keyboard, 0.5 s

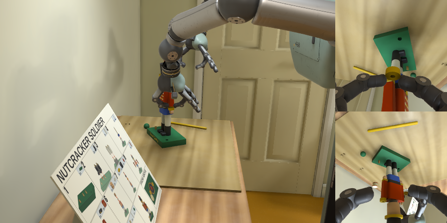R 96 340 1553, -24 86 -44, 88 0 -47, 45, tips 0 -33 129, 23 102 129, 0 30 131, -23 102 129. L 21 429 1309, 3 93 36, -100 5 -3, 15, tips 0 19 129, 23 -91 138, 0 -14 130, -23 -89 139. Base. Camera 590, 1 32 95, 100 -2 0

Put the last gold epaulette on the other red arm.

L> d3 r61 w33 q5 x15 index 0 1 0
